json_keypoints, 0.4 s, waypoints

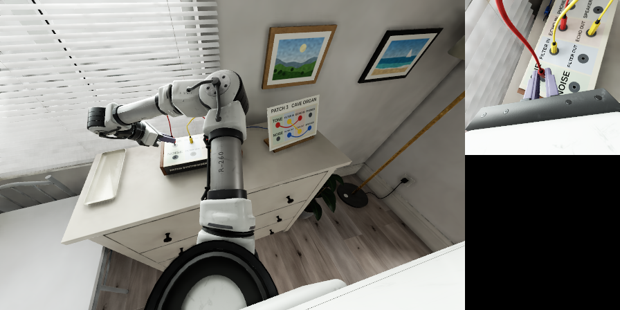R 771 101 96, 34 -61 -71, -86 -51 2, 12. Base. Head -15 47. Camera 247 -20 507, 66 -17 -73, -25 -97 0
{"arm": {"points": [729.8, 173.9, 181.3, 785.0, 108.6, 95.5, 757.3, 92.4, 96.1]}, "base": [0.0, 0.0, 0.000], "head": [-0.256, 0.814]}

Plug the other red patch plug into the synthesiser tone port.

{"arm": {"points": [730.1, 172.7, 168.5, 780.0, 105.7, 81.7, 762.3, 95.4, 81.9]}, "base": [0.0, 0.3, 0.000], "head": [-0.255, 0.814]}
